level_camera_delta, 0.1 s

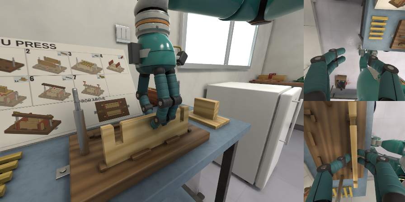R 6 92 219, 3 100 -6, 58 -6 -81, 13, tips 0 -16 144, 12 14 147, -12 14 147. L -357 -95 -14, 0 100 0, 81 0 59, 44, tips 0 31 146, 12 -30 147, -12 -30 147. Base. Head -36 15. Camera 179, 0 26 97, 100 0 0

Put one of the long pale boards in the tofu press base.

R500500500500500500514t500492501i500507500m500507500 L500500500500500500501t500500500i500500500m500500500 B500500500
